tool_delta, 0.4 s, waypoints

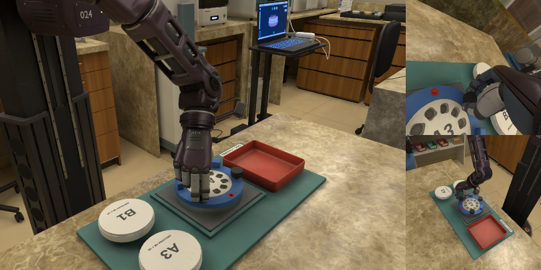R -3 361 481, -1 100 1, -9 1 -100, 17, tips 13 24 104, 21 52 105, 5 54 105, -8 33 51, -18 33 46. Base. Camera 427, 0 45 89, 100 0 0

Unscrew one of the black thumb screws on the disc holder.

R500500500500500408486t501512496i498493497m500496498r500501497l500501498 B500500500
